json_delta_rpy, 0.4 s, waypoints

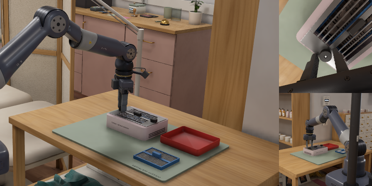R 669 -45 79, 1 1 -100, -39 -92 -1, 34. Camera -476 -1352 688, 65 69 -30, 74 -67 6

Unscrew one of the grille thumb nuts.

{"arm": {"position": {"x": 0.0, "y": 0.1, "z": -0.2}, "rotation": {"roll": 0.0, "pitch": 0.2, "yaw": -52.3}}}
